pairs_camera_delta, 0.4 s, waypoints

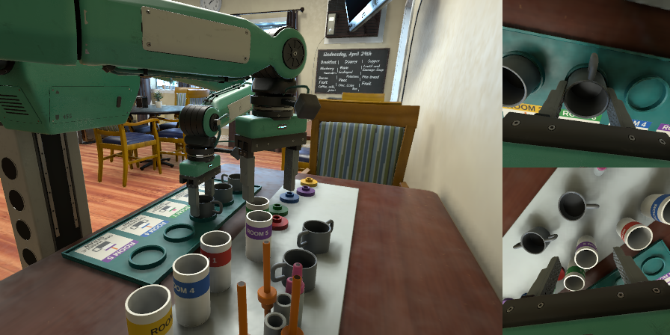R 31 35 476, -2 96 29, -82 15 -55, 77. L -121 95 699, -2 96 29, -38 26 -89, 56. Base. Camera 326, 2 -96 -28

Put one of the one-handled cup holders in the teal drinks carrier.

R: position x=+0 y=+0 z=+0 rotation rx=-0.1 ry=+0.0 rz=+0.0 | L: position x=+0 y=+0 z=+0 grip=+11 | base forward=+0 left=+0 turn_left=+0.0
